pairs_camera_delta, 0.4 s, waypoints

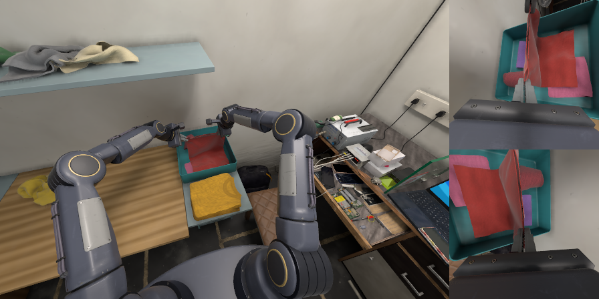R -32 -94 913, -29 28 92, -24 -95 21, 3. L -212 -56 880, 36 11 92, 24 95 -21, 2. Base. Camera 1571, 0 -68 -73

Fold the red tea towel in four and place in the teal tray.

R: position x=+1 y=+2 z=+7 rotation rx=-0.6 ry=+0.4 rz=-0.3 grip=-3 | L: position x=-1 y=+4 z=+7 rotation rx=-0.6 ry=+0.0 rz=+0.0
